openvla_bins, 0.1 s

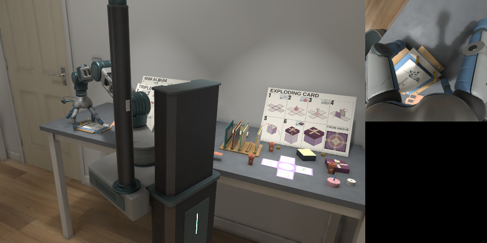R -575 4 1524, -3 94 33, 37 -30 88, 131, tips 0 -75 158, 123 0 139, 0 75 158, -123 0 139. Base. Camera 557, 3 -94 -33

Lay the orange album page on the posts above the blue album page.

128 124 127 128 128 128 210 128 128 128 128 128 128 128 128 128 128 128 128 128 128 128
